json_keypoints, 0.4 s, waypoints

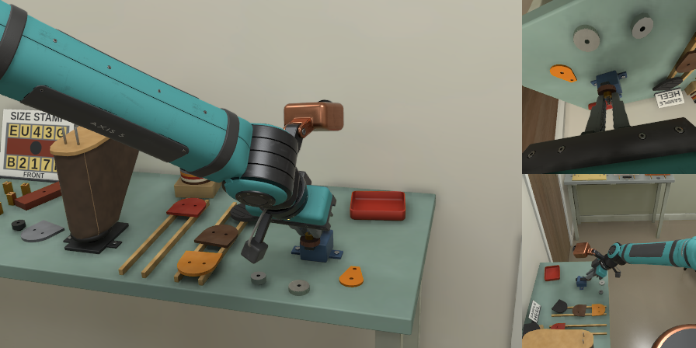R 420 -562 66, 61 -29 -74, 43 90 0, 12. Camera -441 -499 534, 92 0 -40, -3 -100 -7
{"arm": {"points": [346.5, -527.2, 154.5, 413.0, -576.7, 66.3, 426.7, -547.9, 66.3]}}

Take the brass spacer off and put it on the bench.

{"arm": {"points": [346.2, -527.9, 174.1, 415.4, -572.1, 86.0, 424.0, -553.9, 86.0]}}
